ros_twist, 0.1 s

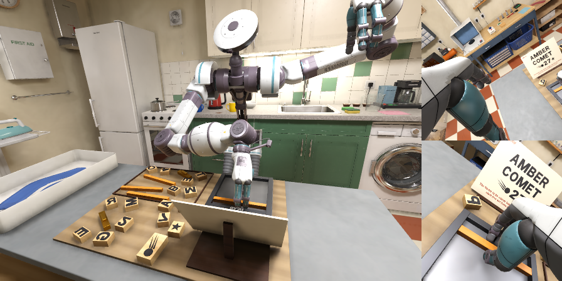R 690 136 855, 5 -1 -100, 100 3 5, 17, tips 21 38 153, 29 77 154, 6 74 154. L 535 450 1346, 0 0 -100, -100 0 0, 119, tips 21 14 152, 30 -130 154, 6 -130 154. Base. Camera 1287 231 1288, -90 -31 -32, -31 95 -5

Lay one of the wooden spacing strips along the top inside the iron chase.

right_twist: {linear: {x: -0.005, y: 0.001, z: 0.036}, angular: {x: 0.00, y: 0.00, z: 0.00}}
right_gripper: {position: 0.020}
right_thumb: {thumb_x: -0.001, thumb_y: 0.018, thumb_z: 0.001}
right_index: {index_x: 0.000, index_y: 0.000, index_z: 0.000}
right_middle: {middle_x: 0.000, middle_y: 0.000, middle_z: 0.000}
left_twist: {linear: {x: 0.000, y: 0.000, z: 0.000}, angular: {x: 0.00, y: 0.00, z: 0.00}}
left_gripper: {position: 0.119}
left_thumb: {thumb_x: 0.000, thumb_y: 0.000, thumb_z: 0.000}
left_index: {index_x: 0.000, index_y: 0.000, index_z: 0.000}
left_middle: {middle_x: 0.000, middle_y: 0.000, middle_z: 0.000}
cmd_vel: {linear: {x: 0.000, y: 0.000}, angular: {z: 0.00}}
